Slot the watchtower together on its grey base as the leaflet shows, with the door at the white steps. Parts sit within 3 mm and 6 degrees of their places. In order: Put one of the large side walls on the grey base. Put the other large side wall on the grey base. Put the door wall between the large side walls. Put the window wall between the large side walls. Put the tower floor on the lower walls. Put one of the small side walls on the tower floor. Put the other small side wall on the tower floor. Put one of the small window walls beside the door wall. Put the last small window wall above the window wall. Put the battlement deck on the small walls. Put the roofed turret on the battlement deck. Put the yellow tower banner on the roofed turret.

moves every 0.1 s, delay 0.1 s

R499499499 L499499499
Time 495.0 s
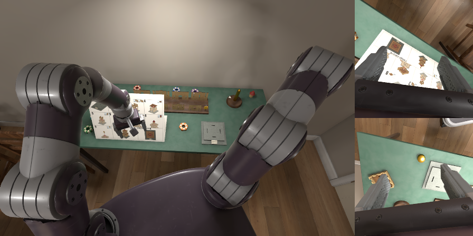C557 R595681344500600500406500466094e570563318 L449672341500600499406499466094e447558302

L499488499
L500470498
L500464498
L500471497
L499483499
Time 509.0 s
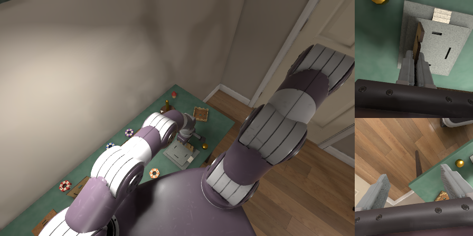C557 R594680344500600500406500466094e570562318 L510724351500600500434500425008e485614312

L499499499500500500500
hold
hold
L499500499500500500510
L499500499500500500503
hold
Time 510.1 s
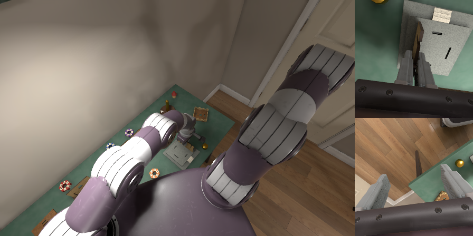C557 R594680344500600500406500466094e570562318 L509724351499600500434499424011e485614312

hold
L499492499500500500519
L499480499
L499467499501502500500
L498459499500507500500
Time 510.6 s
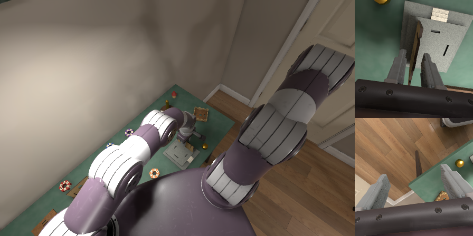C557 R594680344500600500406500466094e570562318 L509716351500600500434500425030e485606311

L494459500500512500500
L488461502500516500500
L481466503499517500500
L475471504499518501500
L471476505500518501500
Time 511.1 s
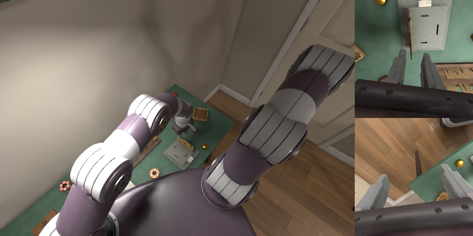C557 R594680344500600500406500466094e570562318 L502697352500600500416500446030e479589311

L468480507500518500500
L466483507500518500500
L464485507500518501500
L463488507500518501500
L464490507500518501500
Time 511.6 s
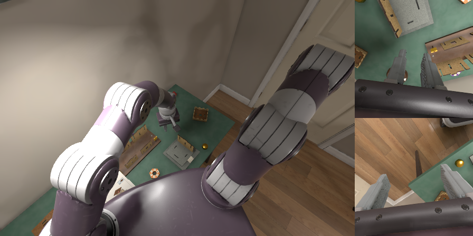C557 R594680344500600500406500466094e570562318 L485689357501600500403501477030e468580312

L463492507500518501500
L462493507500518501500
L462496507500518501500
L463499507500518501500
L463503507500518501500
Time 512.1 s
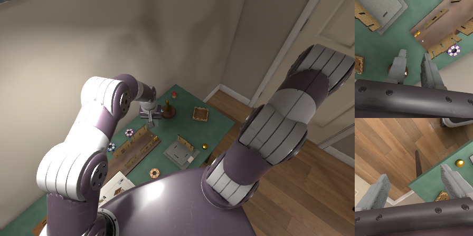C557 R594680344500600500406500466094e570562318 L465687361501600500401501511030e457578314

L464507507500518501500
L466513507500518501500
L470519505501518501500
L474524504501518501500
L480529503501517500500
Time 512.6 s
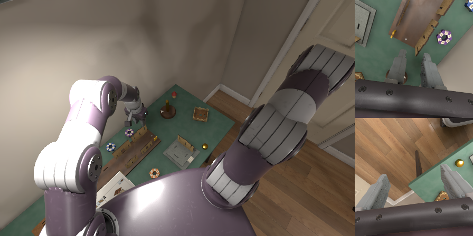C557 R595680344500600500406500466094e570562318 L449695365500600500410500543030e447586318

L486532502501517500500
L492531501501516501500
L495526500501513501500
L498519499500509500500
L499511498500505500500
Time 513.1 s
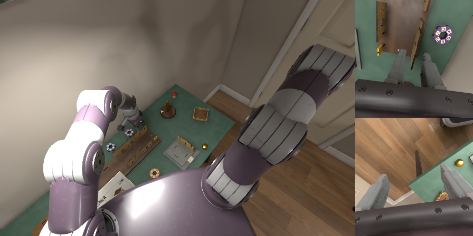C557 R595680344500600500406500466094e570562318 L444710366500600499424501565030e444598322

L500504499501502500500
hold
hold
hold
L497505500
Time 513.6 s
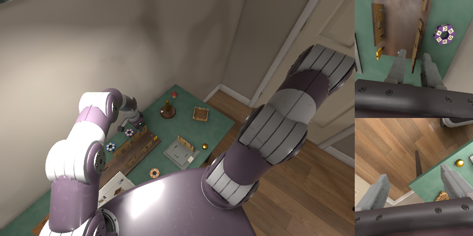C557 R595680344500600500406500466094e570562318 L444711366500600500425500567030e444599322

L494512501500499500500
L495522500
L498528499
L500525499
L500517499
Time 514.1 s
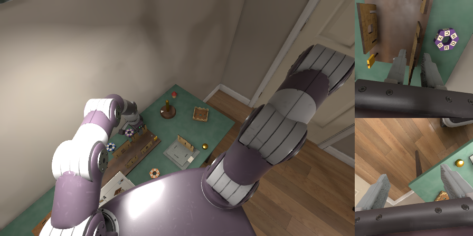C557 R595680344500600500406500466094e570562318 L443722366500600499425501566030e444610323

L500508499
hold
hold
hold
L499500499500500500470
hold
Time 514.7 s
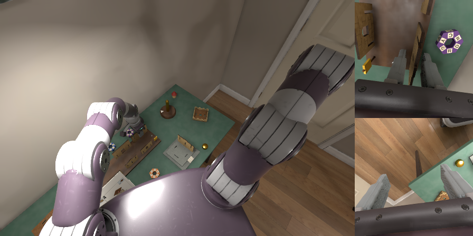C557 R595680344500600500406500466094e570562318 L443725366500600500425500566030e444613323

hold
hold
hold
hold
L500486499501499500500
L500472499501496500500
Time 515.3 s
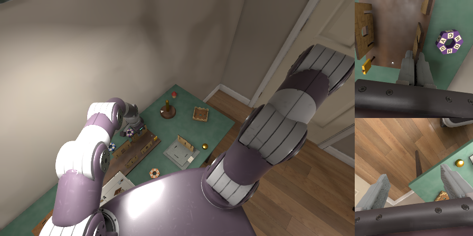C557 R595680344500600500406500466094e570562318 L443723366500600500424500565008e444611323

L500462498500490500500
L501459497499484500500
L503457496499482500500
L505457495499482499500
L508457494499481499500
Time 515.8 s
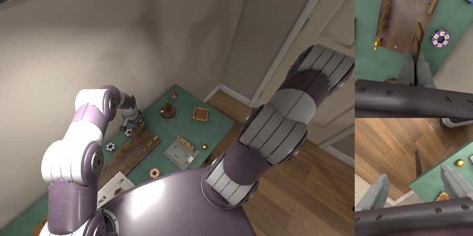C557 R595680344500600500406500466094e570562318 L445702365500600501410499543008e445591320

L511460492499481500500
L517463489499481500500
L523469485499481499500
L529480481500481499500
L534492479500481499500
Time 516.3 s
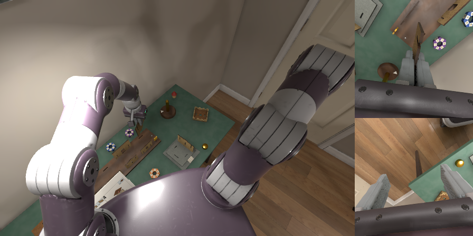C557 R595680344500600500406500466094e570562318 L455685360500600501400500509008e451576313

L535503478499481499500
L535511479499481499500
L533517480499481499500
L532520480500482499500
L531522480500481499500
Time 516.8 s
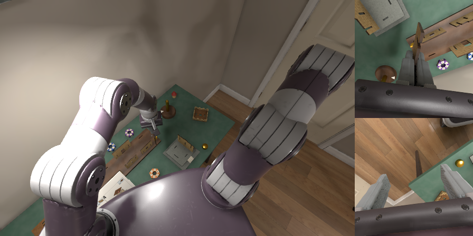C557 R594680344500600500406500466094e570562318 L473692349499600500403499474008e462577311

L530523481500481499500
L530524481500481499500
L529525481500482499500
L528526482500482500500
L527527484500482500500
